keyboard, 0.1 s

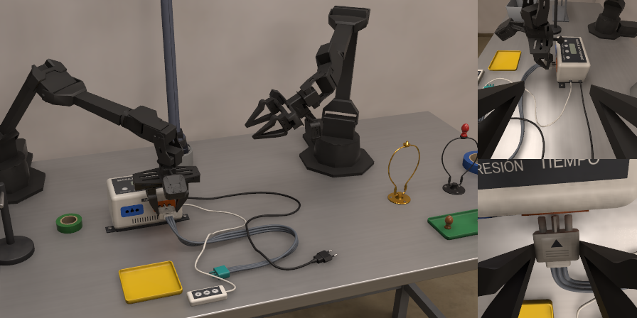R -162 793 1285, -3 100 6, 95 1 30, 41. L 42 624 1375, -82 53 -21, -24 0 97, 66. Camera 860, 0 45 89, 100 -1 0

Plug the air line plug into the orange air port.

R> w1 x10
